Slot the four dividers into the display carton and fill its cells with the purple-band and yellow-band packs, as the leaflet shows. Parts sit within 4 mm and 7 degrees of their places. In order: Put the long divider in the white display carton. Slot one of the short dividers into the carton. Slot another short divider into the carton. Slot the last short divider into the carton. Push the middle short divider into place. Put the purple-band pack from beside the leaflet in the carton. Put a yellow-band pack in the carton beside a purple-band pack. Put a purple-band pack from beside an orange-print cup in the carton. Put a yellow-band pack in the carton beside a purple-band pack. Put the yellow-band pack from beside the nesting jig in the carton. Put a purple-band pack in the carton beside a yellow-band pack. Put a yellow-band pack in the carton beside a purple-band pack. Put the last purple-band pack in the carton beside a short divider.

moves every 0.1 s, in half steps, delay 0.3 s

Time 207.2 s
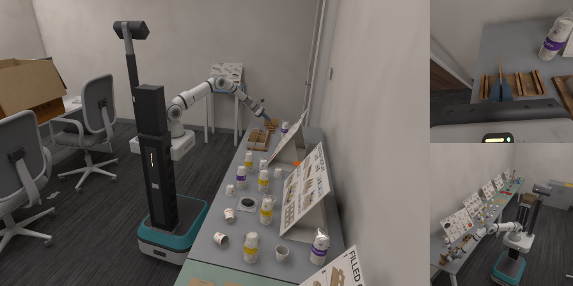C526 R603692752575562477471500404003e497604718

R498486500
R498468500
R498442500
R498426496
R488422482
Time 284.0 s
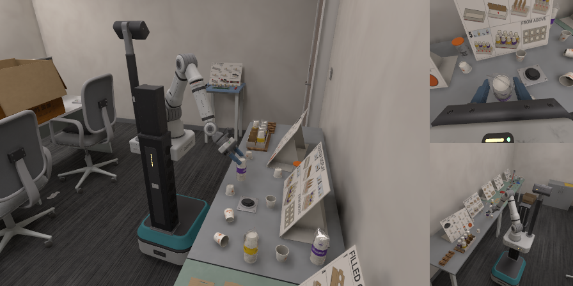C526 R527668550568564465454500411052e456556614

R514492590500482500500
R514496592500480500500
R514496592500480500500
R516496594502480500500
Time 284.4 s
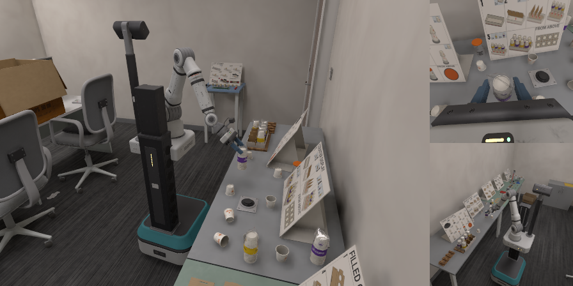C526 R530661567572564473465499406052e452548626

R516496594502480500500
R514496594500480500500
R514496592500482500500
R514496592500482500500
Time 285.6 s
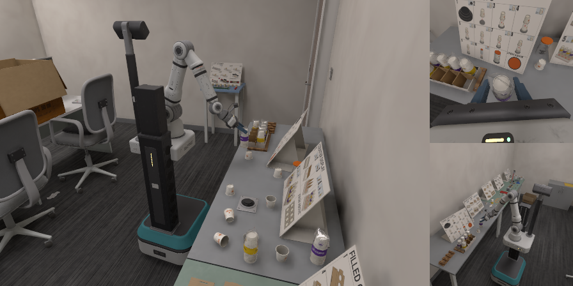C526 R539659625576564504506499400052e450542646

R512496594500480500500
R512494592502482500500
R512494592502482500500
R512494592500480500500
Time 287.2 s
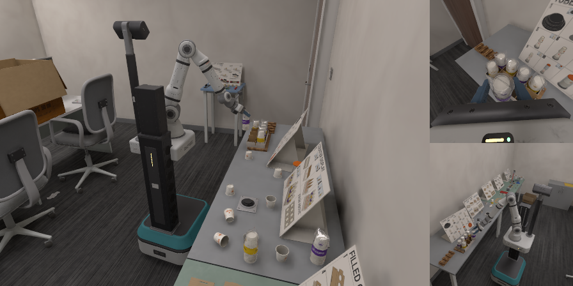C526 R547656686568564536547500412052e453542662

R530502517
R549504527
R561504531500500498500
R559508531
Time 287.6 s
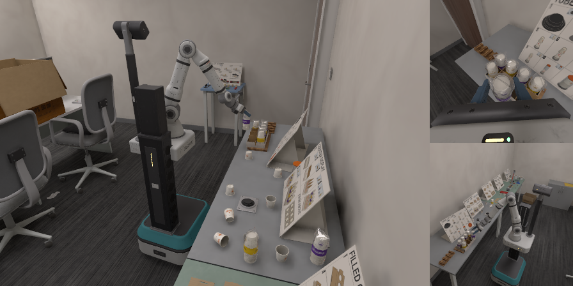C526 R550656688568564536547500412052e456543663

R549512527502500498500
R532518515
R516528508
R504540502
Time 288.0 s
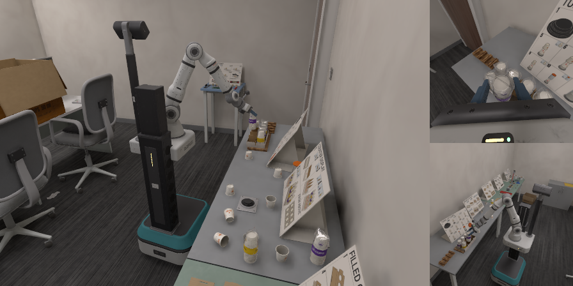C526 R562658694568564536547500412052e465547666

R500550500
R500558498
R500560500
R500554500
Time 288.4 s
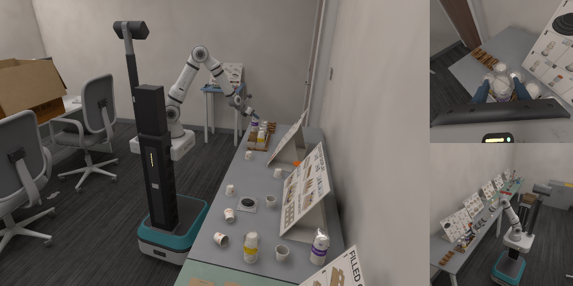C526 R564665695568563537547500412052e471550667

R500542500
R500528498
R500516500
hold
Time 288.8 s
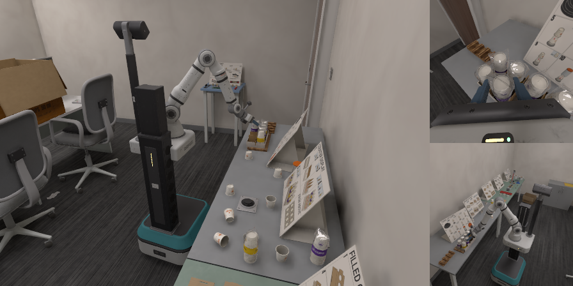C526 R564677695568563537547500412052e481557668

R498502500
hold
hold
R498502500498500502510
R500500500498500502507
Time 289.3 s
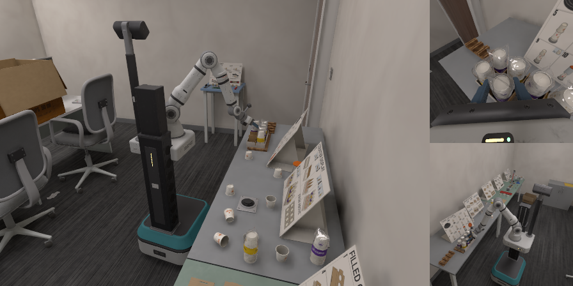C526 R565680695569563537547500412051e484559669

R500498500500500500500
R500498500
hold
hold
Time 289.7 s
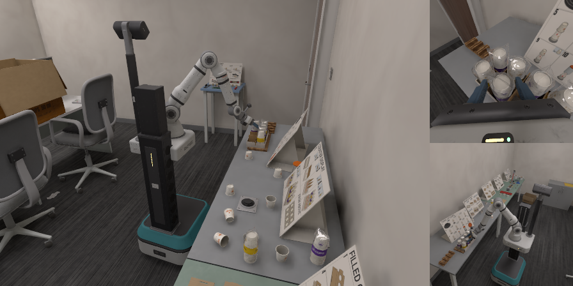C526 R564680695568563536547499412061e484559669

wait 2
R492492496
R484480492
R476458487
R472440485500500500516
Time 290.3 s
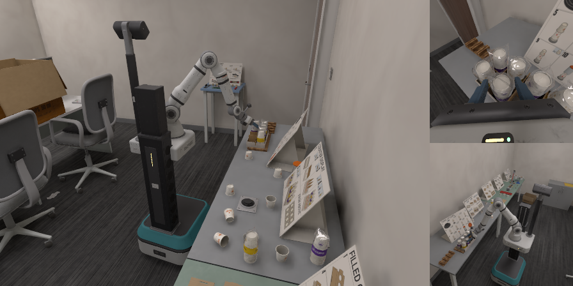C526 R564680695568563536547499412058e484559669

R478426486
R486422492
R494436496
R498458498
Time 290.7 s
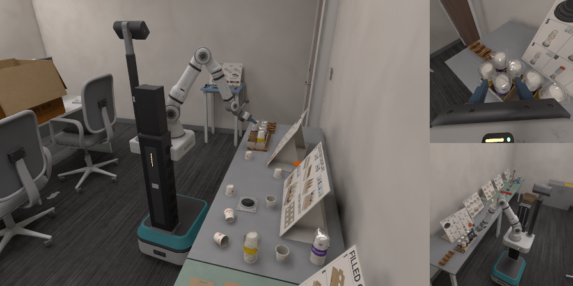C526 R559669692569563536547499412058e475553667

R502480500
hold
hold
hold
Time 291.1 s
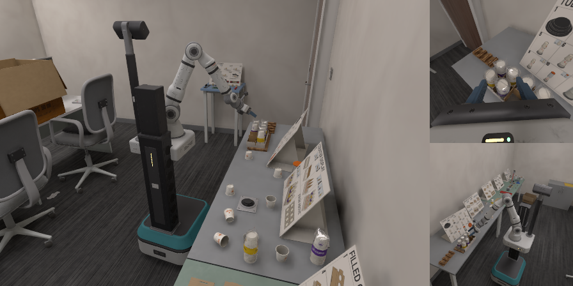C526 R558657692569563536547499412074e462546665

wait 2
B498500503
B491500513
B482500530
R498498498 B474499547
B466499565
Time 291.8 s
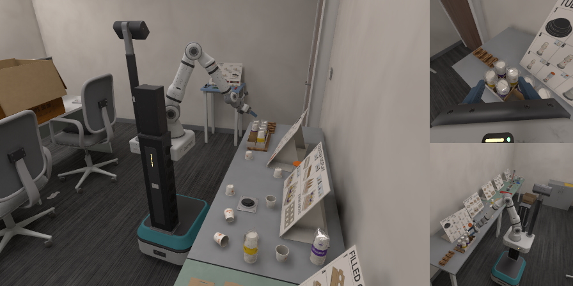C526 R558657691569563536547499412074e462546664

R498500504 B459498579
B455497591
B454498599
R496500504500498500500 B453496606
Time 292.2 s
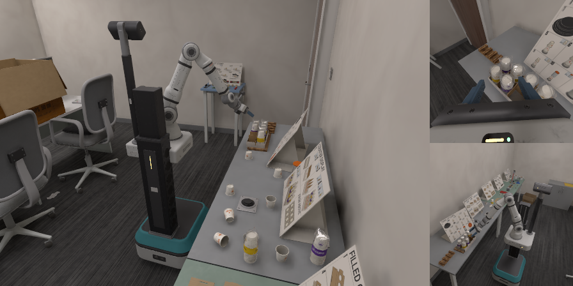C526 R551657693565563542554499416074e457546658

R500500500 B454494606
B460496598
B466494588
B471491566
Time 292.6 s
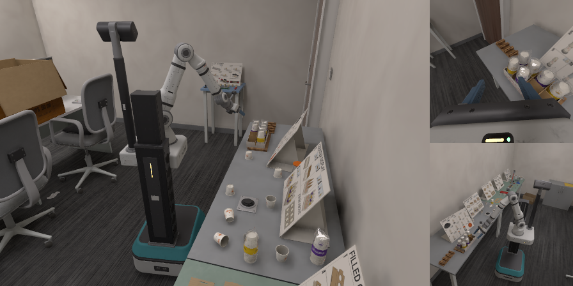C526 R533657699556563554570499428074e449546646

R510502492 B482493544
R498500502 B493493524
B495490501
R510502496500502502500 B489490489
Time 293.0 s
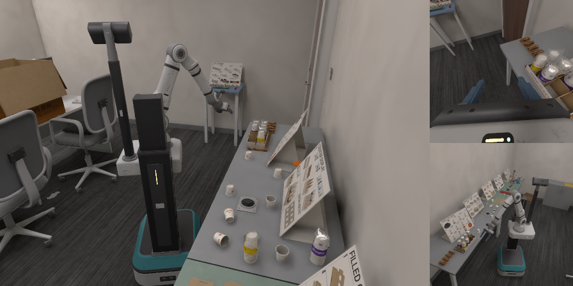C526 R513657706543563564583500444074e441546638

B479490476
R500496496 B470492457
B462494436
R504502498 B455495419
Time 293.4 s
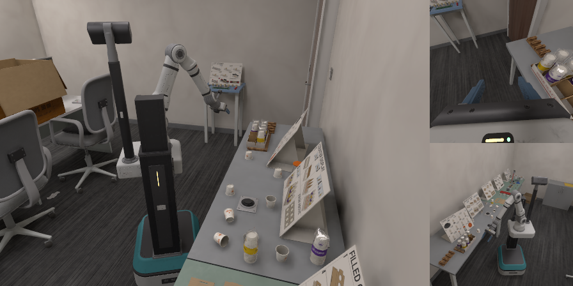C526 R508658707540563566585500448074e439546635

R500500496 B450497406
R502498496 B446499397
B444500391
B445501390
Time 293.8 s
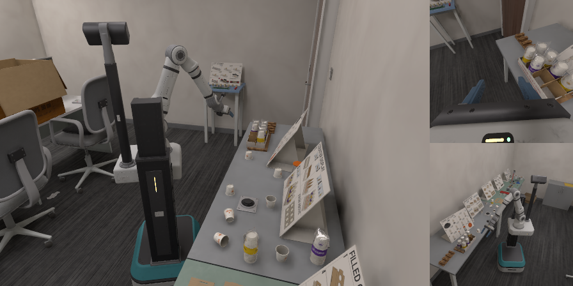C526 R516657686544563563582500443074e443546619

B448502391
B452505399
R496498498 B458506411
R498500502 B468505426
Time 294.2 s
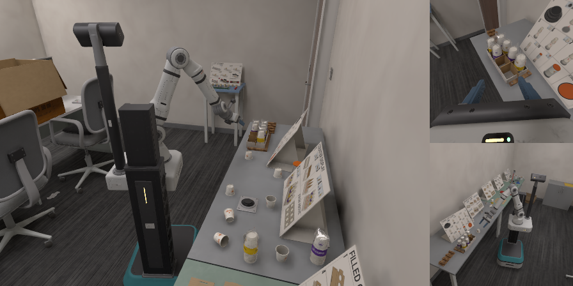C526 R534657639556563554570500428074e450546583

B476507446
R496500504 B484509468
R496498504
R502502506
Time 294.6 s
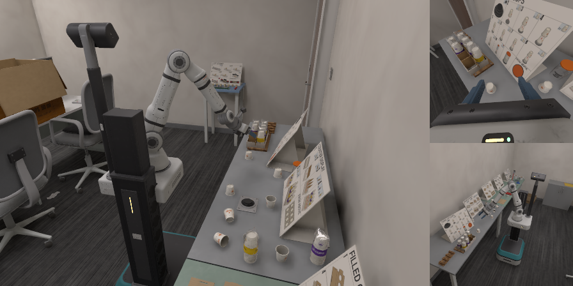C526 R545657601564563544557500418074e452546564

hold
hold
hold
hold
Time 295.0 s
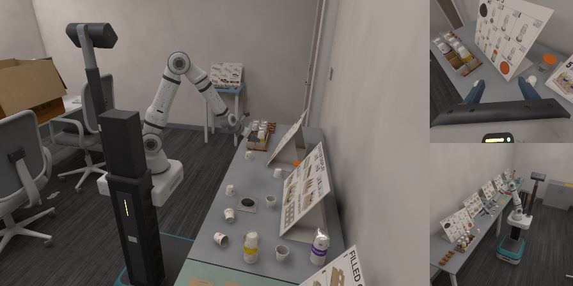C526 R547658592566563541553500415074e453546559

R500500502
hold
hold
R498502486500504502500 B500500500
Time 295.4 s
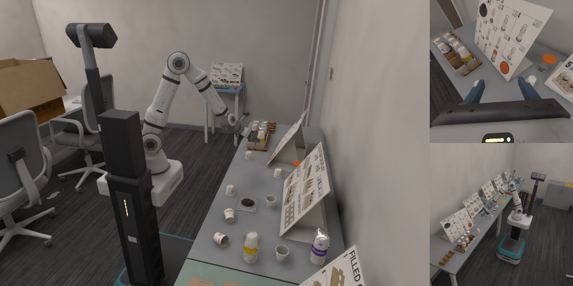C526 R547657591566563540552500415074e452546558

R493504468500508506500
R489506442500514512500
R486508420498522516500
R482510404498528518500
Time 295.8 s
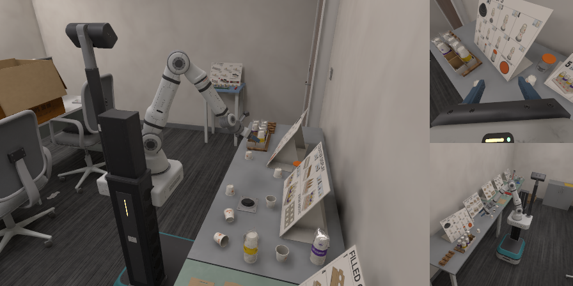C526 R546658589566564539550501414074e452545558

R480510394496532518500
R480510392496532518500
R482510394496532516500
R482510398494532514500
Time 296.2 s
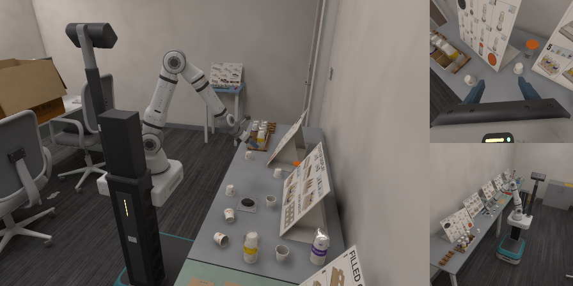C526 R543659571564572528535505406074e447543553

R482510404494532512500
R484508412494530510500
R484508418494528508500
R486506422494526506500
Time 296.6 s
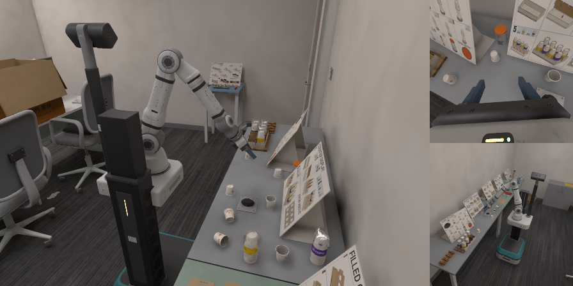C526 R538662549560580510511505401074e445542548

R486506424494526504500
R486506422490528506500
R484506422488528506500
R484506424492526502500
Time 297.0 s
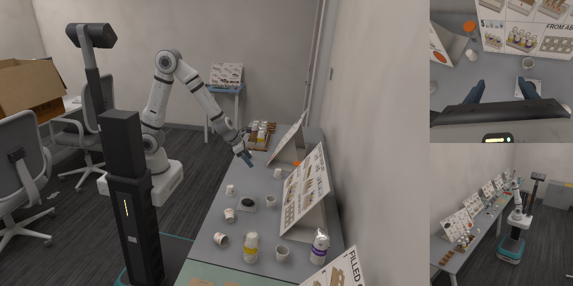C526 R535663531556583495490501401074e444543545

R486504424496526500500
R486504422496526498500
R484504420494526496500
R482506414492528496500
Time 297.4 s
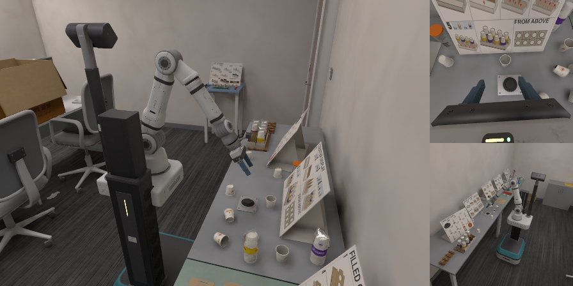C526 R531665514551584480470495405074e445543542

R482506408490530494500
R482506400490532492500
R480506392490534490500
R478506388490534490500
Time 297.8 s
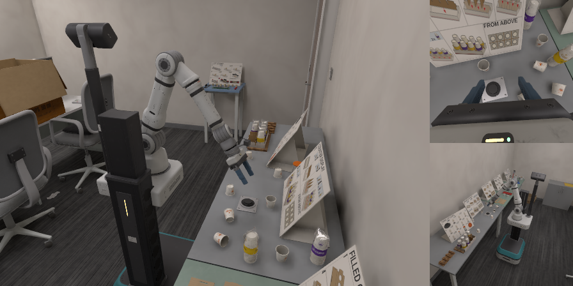C526 R528665498548582468454493412074e447544538

R478506388490532488500
R478504388490532484500
R478504388490530482500
R480504398490526482500
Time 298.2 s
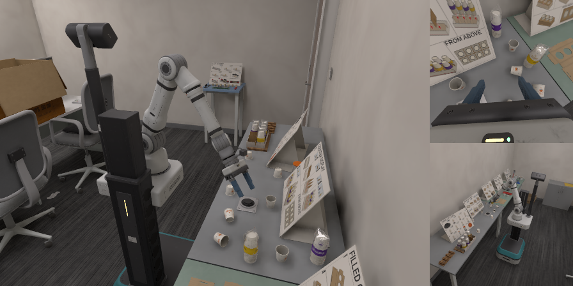C526 R523667472543575450431491428074e451548529

R484504410490522482500
R489502434494516486500
R491502460496510492500
R496500482
